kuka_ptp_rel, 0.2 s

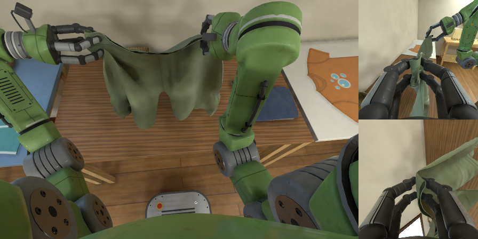R joints -12 -8 68 111 61 -155 -104, 507 -125 496, 82 9 -57, -58 9 -81, 0, tips 19 -9 148, 18 7 147, -18 6 148, -18 -8 147. L joints 31 1 72 58 151 -145 97, 504 177 496, 21 -96 -20, -98 -21 1, 0, tips 18 7 148, 18 -7 147, -18 -7 148, -18 9 148. Torso joints 778. Base. Head -5 62. Camera 97 -5 806, 47 -4 -88, -9 -100 0

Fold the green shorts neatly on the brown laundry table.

R: PTP_REL {A1 0.92, A2 -1.33, A3 3.44, A4 -2.62, A5 1.89, A6 -1.82, A7 0.78}
L: PTP_REL {A1 0.33, A2 0.93, A3 -0.53, A4 -1.16, A5 1.89, A6 -1.24, A7 0.10}
